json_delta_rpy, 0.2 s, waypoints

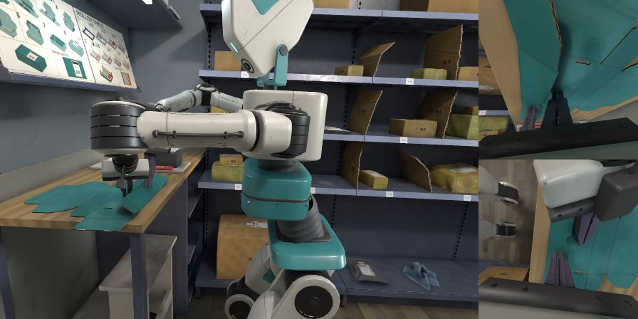R 476 -103 40, 10 0 -99, 99 2 10, 1. L 533 -55 20, 30 -59 -75, 90 44 2, 3. Base. Camera 119 783 339, 4 -98 -21, -100 -5 4

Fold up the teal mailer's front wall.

{"right": {"position": {"x": 8.6, "y": -0.1, "z": -19.0}, "rotation": {"roll": 0.0, "pitch": -0.2, "yaw": 0.0}, "grip": 0.05}, "left": {"position": {"x": -2.1, "y": 1.4, "z": -14.8}, "rotation": {"roll": 1.1, "pitch": 1.4, "yaw": -0.1}, "grip": 0.05}, "base": {"forward": 0.0, "left": 0.1, "turn_left": 0.0}}
